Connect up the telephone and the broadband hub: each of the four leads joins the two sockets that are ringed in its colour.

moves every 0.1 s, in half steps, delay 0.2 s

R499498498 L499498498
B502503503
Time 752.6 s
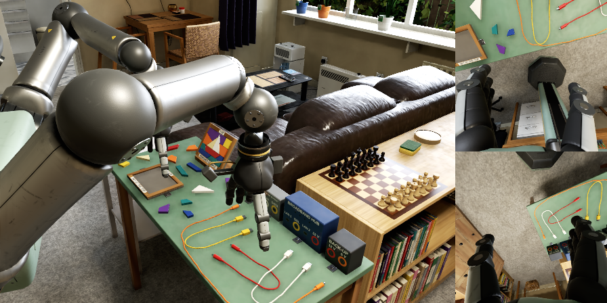C530 R510628405500600500472500596126t500425645i523574647m500574647r477574647e465545342 L451643489500600500527500404126t500576645i523426647m500426647r477426647e390556529

B507510510
B514520519
B521531529
B527540537
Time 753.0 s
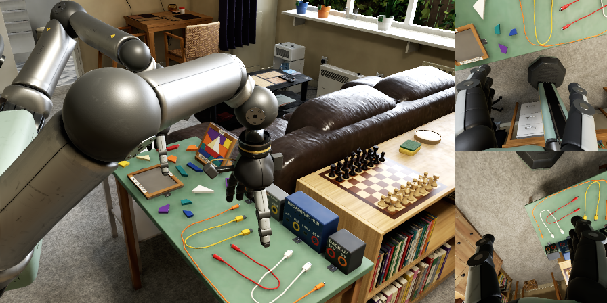C530 R511627409500600501470499595126t500425645i523574647m500574647r477574647e467545346 L450643492500600500529500404126t500576645i523426647m500426647r477426647e389556531

B530546543
R495498503 B533551548
B534554551
B535554551
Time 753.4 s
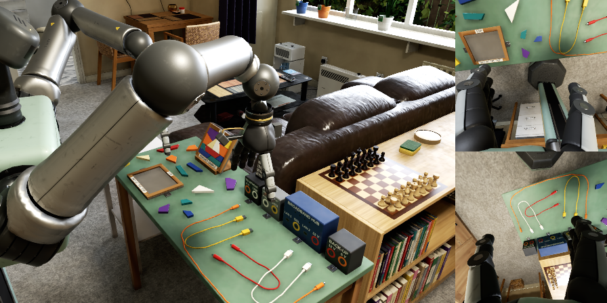C530 R516628448500600500459500591126t500425645i523574647m500574647r477574647e477545375 L445644523499600499540500409126t500576645i523426647m500426647r477426647e380556551

B534552549
B531547545
B528543541
B523535533
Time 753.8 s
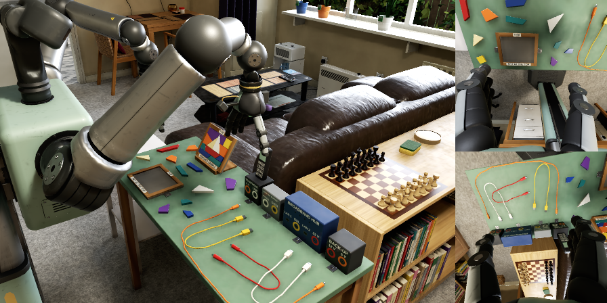C530 R513628496500600500445500584126t500425645i523574647m500574647r477574647e487545418 L432644560500600499554499416126t500576645i523426647m500426647r477426647e364556577

B517526525
B510515515
B504505506
hold
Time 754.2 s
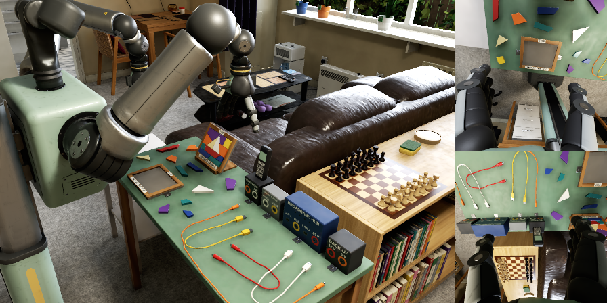C530 R508628524500600500438500579126t500425645i523574647m500574647r477574647e489545448 L422644580500600499561499421126t500576645i523426647m500426647r477426647e351556594

hold
hold
hold
hold
